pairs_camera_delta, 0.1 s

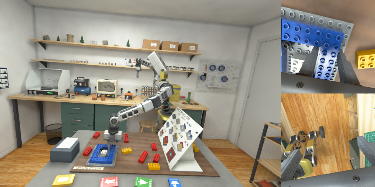R -41 -215 1652, -7 98 18, -7 -19 98, 110. L -183 365 838, -7 98 18, 100 6 4, 37. Base. Camera 1379, 7 -98 -18

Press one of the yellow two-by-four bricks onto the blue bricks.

R: position x=+0 y=+0 z=+0 | L: position x=+2 y=-11 z=-2 | base forward=+0 left=+0 turn_left=+0.0
